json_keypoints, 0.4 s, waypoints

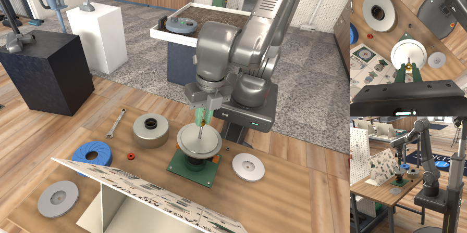R 462 -111 216, 0 0 -100, -70 72 0, 17. Base. Camera 870 -35 614, -67 -26 -69, -40 92 4
{"arm": {"points": [462.2, -111.1, 336.3, 475.2, -124.6, 216.4, 449.7, -98.4, 216.2]}, "base": [0.0, 0.0, 0.000]}

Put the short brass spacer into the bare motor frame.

{"arm": {"points": [462.0, -111.2, 332.0, 469.0, -118.3, 212.0, 455.0, -104.0, 212.0]}}
